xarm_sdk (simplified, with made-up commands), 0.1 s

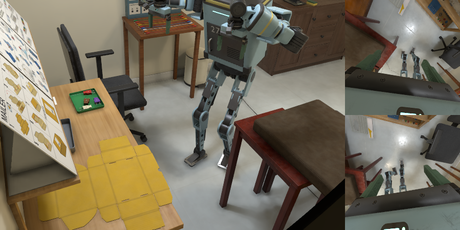R 447 -209 1198, 1 0 -100, 0 -100 0, 110. L 459 241 1222, 0 0 -100, 0 -100 0, 110. Base. Camera 1699 885 1883, -63 -49 -61, -64 77 5
right.set_servo_cartesian([446.5, -209.4, 1197.9, 180.0, -0.3, 0.1])
right.set_gripper_position(850)
left.set_servo_cartesian([458.9, 241.3, 1222.2, 179.9, -0.2, 0.1])
left.set_gripper_position(850)
base.move(0.0, 0.0, 0.0)

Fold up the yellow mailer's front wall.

right.set_servo_cartesian([448.0, -209.2, 1197.7, 179.9, -0.2, 0.1])
left.set_servo_cartesian([460.3, 241.5, 1222.0, 179.9, -0.1, 0.1])
base.move(57.4, 2.4, -3.0)
